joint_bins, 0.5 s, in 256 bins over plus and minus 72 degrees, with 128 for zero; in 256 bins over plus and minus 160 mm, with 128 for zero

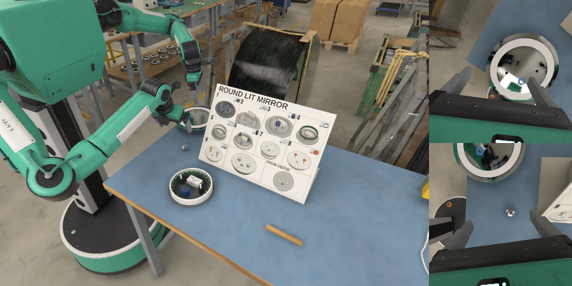R joints 53 14 -71 106 -118 83 -15, 454 107 121, -4 39 -92, 99 11 0, 110. L joints 22 71 -37 130 -118 90 67, 413 368 118, 9 5 -99, 31 -95 -2, 110. Torso joints 694. Base. Camera 949 -536 686, -35 69 -63, 90 44 -2

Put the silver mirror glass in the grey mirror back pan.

131 103 115 99 123 128 120 255 120 140 131 129 131 111 89 254 127 128 128 128
